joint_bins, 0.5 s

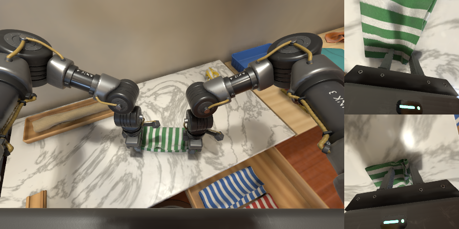R joints 87 8 -118 110 -64 -13 102, 404 -84 836, 1 0 -100, -100 4 0, 40. L joints 89 17 -122 113 -61 -13 92, 415 142 835, 1 0 -100, -100 3 -1, 41. Torso joints 774. Base. Head 0 54. Camera 122 0 1460, 58 0 -81, 0 -100 0

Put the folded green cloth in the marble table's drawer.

128 128 128 123 128 131 123 75 128 127 128 125 128 130 125 75 128 128 128 128 128 128
